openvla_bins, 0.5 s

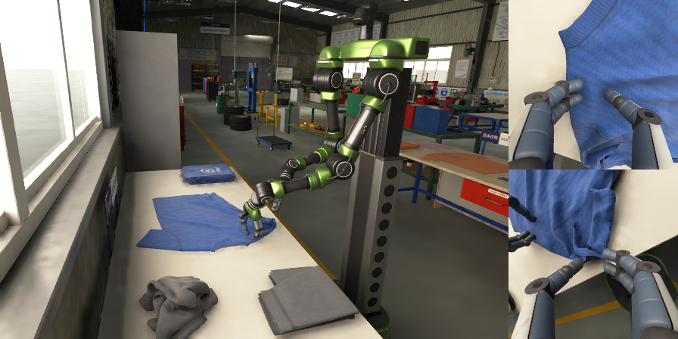R 104 198 1712, -33 95 2, 17 4 98, 28, tips 0 -23 145, 12 22 147, -12 22 147. L -14 298 1560, -3 96 28, -73 -21 65, 30, tips 0 24 146, 12 -23 146, -12 -23 147. Base. Camera 746, 3 -96 -28

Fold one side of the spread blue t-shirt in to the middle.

100 139 109 137 126 108 53 128 129 128 128 127 127 128 127 127 128 129 128 128 128 128 60 128 128 128 128 128 128 128 128 128 128 128 128
